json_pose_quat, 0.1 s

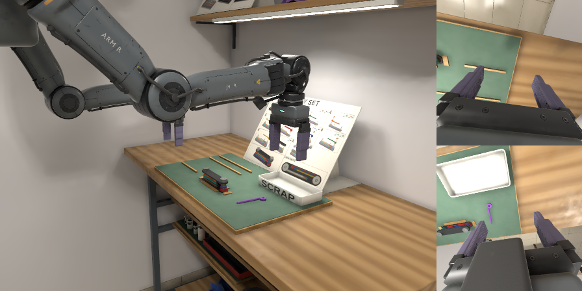R 634 -192 183, 0 0 -100, 0 -100 0, 94. L 525 307 113, 0 0 -100, 0 100 0, 94. Base. Camera 22 -864 452, 49 83 -28, 86 -51 0
{"right": {"position": [0.634, -0.192, 0.183], "rotation": [0.001, -1.000, 0.000, 0.001], "gripper": 0.094}, "left": {"position": [0.525, 0.307, 0.113], "rotation": [0.001, 0.000, -1.000, -0.001], "gripper": 0.094}, "base": [0.000, 0.000, 0.000]}

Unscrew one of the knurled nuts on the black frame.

{"right": {"position": [0.636, -0.194, 0.185], "rotation": [0.000, -1.000, 0.000, 0.000]}, "left": {"position": [0.527, 0.305, 0.113], "rotation": [0.000, 0.000, -1.000, 0.000]}, "base": [0.017, -0.022, 0.000]}
